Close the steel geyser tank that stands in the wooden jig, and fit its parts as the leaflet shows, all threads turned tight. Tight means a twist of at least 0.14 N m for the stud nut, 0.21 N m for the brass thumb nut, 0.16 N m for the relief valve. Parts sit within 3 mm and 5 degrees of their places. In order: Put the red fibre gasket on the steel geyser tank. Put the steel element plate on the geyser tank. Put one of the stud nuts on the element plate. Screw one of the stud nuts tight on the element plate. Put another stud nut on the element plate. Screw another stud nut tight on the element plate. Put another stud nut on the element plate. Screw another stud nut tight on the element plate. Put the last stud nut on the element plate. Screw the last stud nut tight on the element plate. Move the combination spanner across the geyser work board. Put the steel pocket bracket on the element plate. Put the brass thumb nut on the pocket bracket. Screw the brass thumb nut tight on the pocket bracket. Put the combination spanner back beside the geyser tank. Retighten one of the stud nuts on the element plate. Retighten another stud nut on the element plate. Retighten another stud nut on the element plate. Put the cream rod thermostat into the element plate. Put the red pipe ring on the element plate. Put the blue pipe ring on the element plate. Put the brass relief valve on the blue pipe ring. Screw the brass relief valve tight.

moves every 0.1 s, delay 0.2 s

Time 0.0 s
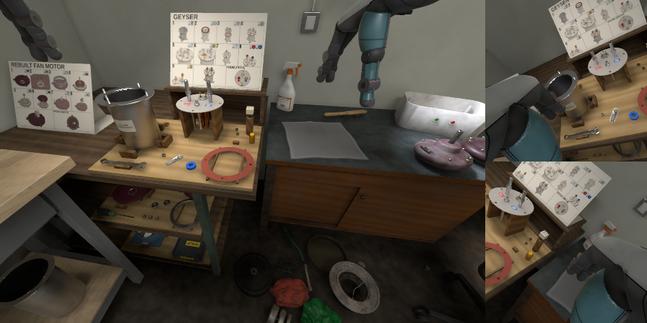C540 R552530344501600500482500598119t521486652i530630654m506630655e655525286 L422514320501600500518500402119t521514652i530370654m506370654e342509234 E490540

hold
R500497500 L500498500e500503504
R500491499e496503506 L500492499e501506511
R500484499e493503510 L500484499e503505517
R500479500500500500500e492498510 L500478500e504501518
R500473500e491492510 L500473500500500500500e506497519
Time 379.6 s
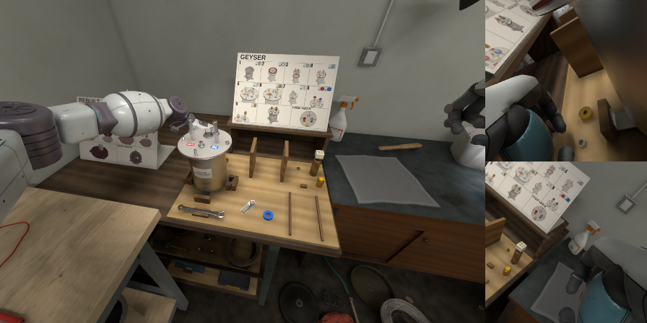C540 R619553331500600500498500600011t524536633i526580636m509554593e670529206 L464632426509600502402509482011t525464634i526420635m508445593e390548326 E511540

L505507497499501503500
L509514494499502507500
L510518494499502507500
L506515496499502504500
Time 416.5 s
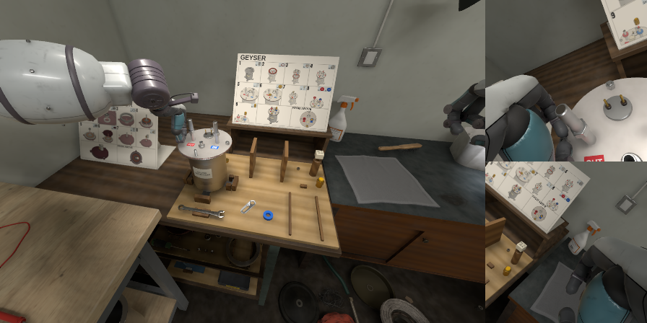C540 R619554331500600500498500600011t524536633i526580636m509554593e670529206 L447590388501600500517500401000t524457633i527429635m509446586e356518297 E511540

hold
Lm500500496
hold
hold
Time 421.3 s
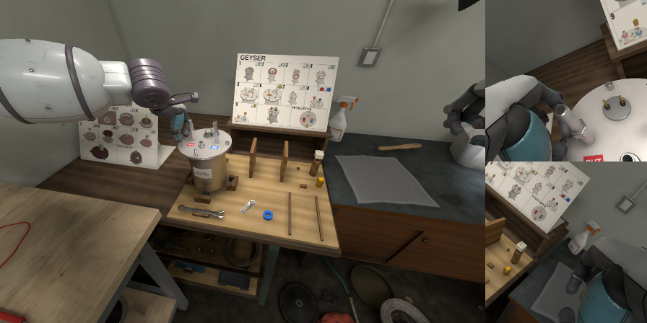C540 R619554331500600500498500600011t524536633i526580636m509554593e670529207 L447589388501600500517500401000t516454634i535433636m509445588e356518297 E511540

Lt497502499i504495500
Lt502505500i499494500
Lt508507500i493494500
Lt512506500i489494500
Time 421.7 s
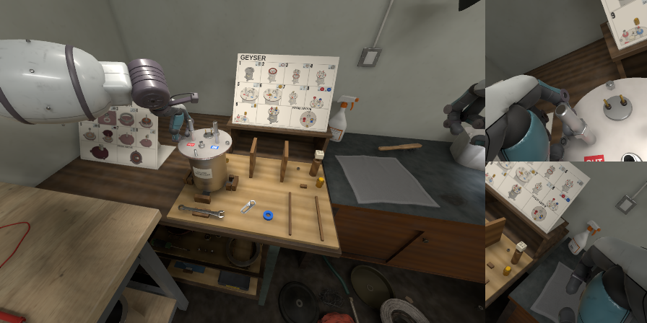C540 R619554331500600500498500600011t524536633i526580636m509554593e670529206 L447590388501600500517500401000t511455633i539431635m509445588e356518297 E511540

Lt510503500i491497500
Lt506499499i495502499
Lt503494499i499506499
Lt501491498i501508498
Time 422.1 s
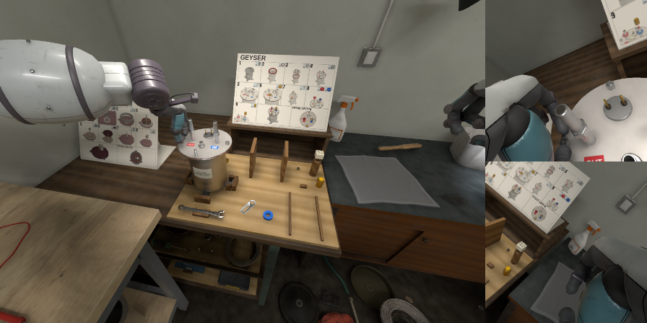C540 R619554331500600500498500600011t524536633i526580636m509554593e670529206 L447590388501600500517500401006t524461633i527424635m509445588e356518297 E511540

Lt499493498i501507498
hold
Lt498494498i502506498
Lt497494498i503506497
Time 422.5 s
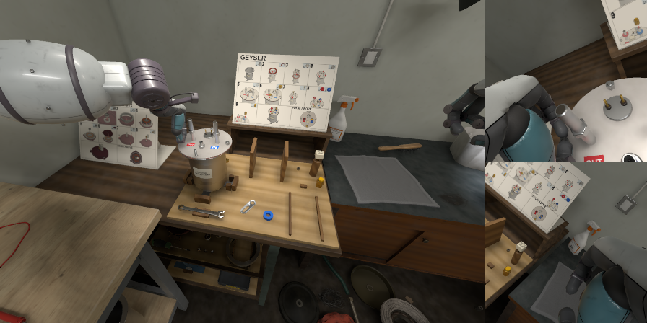C540 R619554331500600500498500600011t524536633i526580636m509554593e670529206 L447590388501600500517500401000t525457633i527429635m509445588e356518297 E511540

Lt496493498i504507497
Lt496492498
Lt497492498i503508497
Lt497491498i502508498
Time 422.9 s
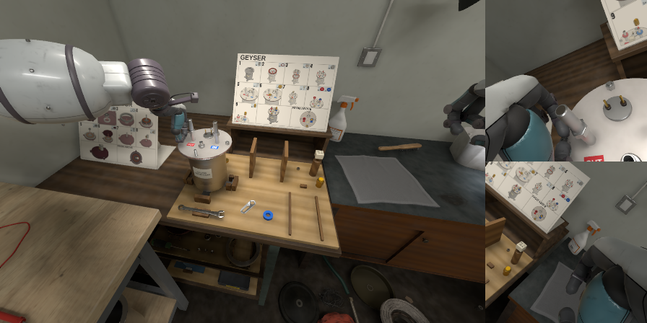C540 R619554331500600500498500600011t524536633i526580636m509554593e670529206 L447590388501600500517500401000t521456633i531430635m509445588e356518297 E511540

Lt498491498
Lt497497500i502501500
Lt496500499i503497500
Lt496501499i504496500
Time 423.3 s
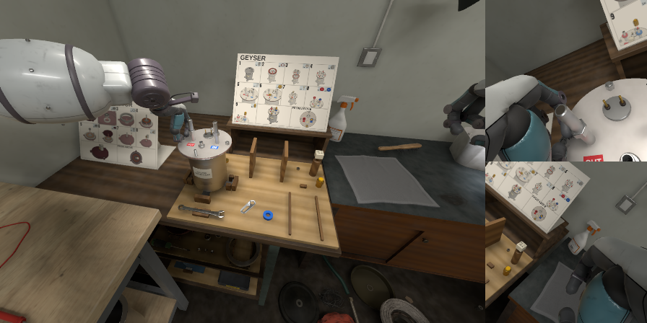C540 R619554331500600500498500600011t524536633i526580636m509554593e670529207 L447589388501600500517500401000t515453633i535435635m509445588e356518297 E511540

Lt499504500i501495500
Lt505506500i495494500
Lt511507500i490494500
Lt512505500i490496500
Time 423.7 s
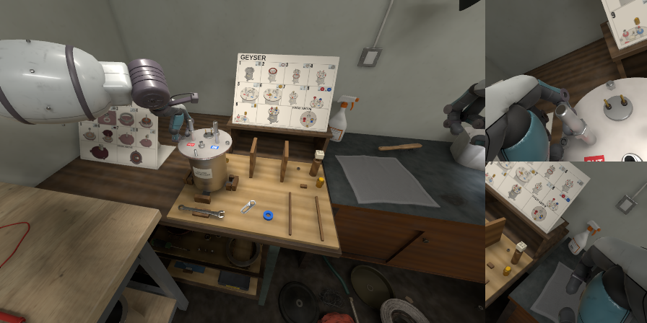C540 R619554331500600500498500600011t524536633i526580636m509554593e670529206 L447590388501600500517500401000t512456633i538430635m509445588e356518297 E511540

Lt508501500i494500500
Lt504495499i498504499
Lt501492498i500508498
Lt500492498i501508498
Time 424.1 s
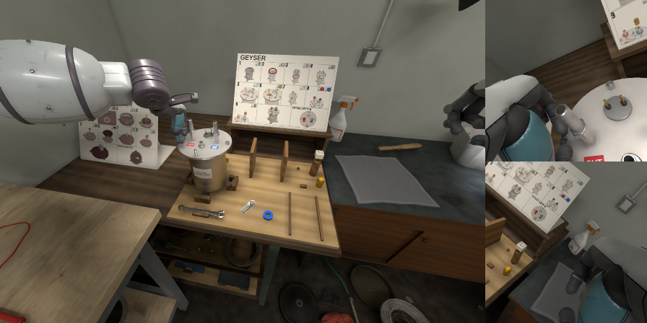C540 R619554331500600500498500600011t524536633i526580636m509554593e670529206 L447590388501600500517500401006t524461633i527425635m509445588e356518297 E511540

Lt499494499
Lt498494498
Lt497494498i502506498
Lt497493498i504506497
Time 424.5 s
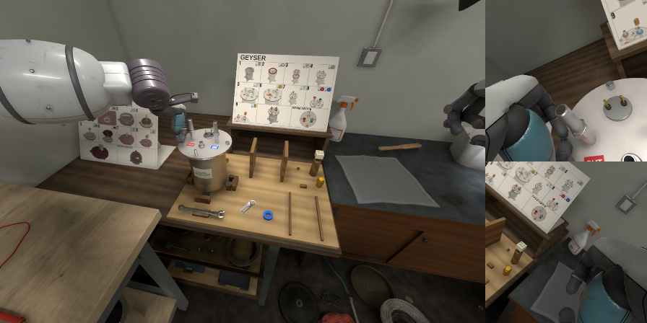C540 R619554331500600500498500600011t524536633i526580636m509554593e670529206 L447590388501600500517500401000t525457633i527429635m509445588e356518297 E511540

Lt496493498i504507497
Lt496492498i503507497
Lt496491498i502508497
Lt498491498
